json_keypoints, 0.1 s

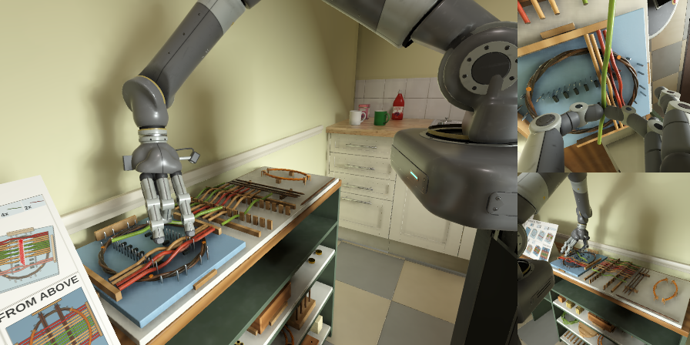R 643 22 104, -8 22 -97, -71 67 21, 1, tips 0 -13 158, 30 95 176, 0 11 160, -30 96 176. Base. Camera 309 518 390, 20 -93 -31, -98 -20 -4
{"arm": {"points": [653.2, -4.4, 220.4, 650.7, 15.1, 101.5, 636.0, 29.0, 105.9], "thumb": [0.0, -13.1, 157.6], "index": [30.3, 94.6, 176.5], "middle": [0.0, 11.0, 159.7], "ring": [-30.3, 96.4, 176.1]}, "base": [0.0, 0.0, 0.000]}

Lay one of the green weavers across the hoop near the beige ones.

{"arm": {"points": [678.2, 24.9, 211.2, 671.2, 43.8, 92.5, 653.7, 52.6, 96.6], "thumb": [0.0, -8.1, 154.6], "index": [30.3, 94.2, 176.7], "middle": [0.0, 3.1, 155.6], "ring": [-30.3, 96.0, 176.2]}}
